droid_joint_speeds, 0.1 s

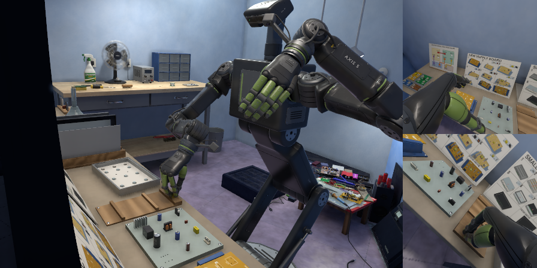R joints 45 13 -69 102 14 -87 62, 455 39 33, 1 0 -100, 98 18 1, 0, tips 15 41 125, 24 47 125, 7 54 125, -10 40 62, -21 40 56. L joints 65 77 -25 126 72 -93 91, 438 329 387, 35 -42 -84, -76 -65 1, 96, tips 15 12 123, 21 -106 124, 4 -106 125, -13 -107 122, -28 -104 102. Torso joints 410. Base. Camera 919 828 513, -55 -78 -29, -82 56 5

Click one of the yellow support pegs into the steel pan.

[0.09, -0.01, 0.09, 0.10, 0.10, -0.16, -0.05, 1.00, 0.000, 0.000, 0.000, 0.000, 0.000, 0.000, 0.000, 0.000, 0.000, 0.000, 0.000, 0.000, 0.000, 0.000, 0.000, 0.00, 0.00, 0.00, 0.00, 0.00, 0.00, 0.00, 0.00, 0.000, 0.000, 0.000, 0.000, 0.000, 0.000, 0.000, 0.000, 0.000, 0.000, 0.000, 0.000, 0.000, 0.000, 0.000, 0.000, 0.000, 0.000, 0.00]
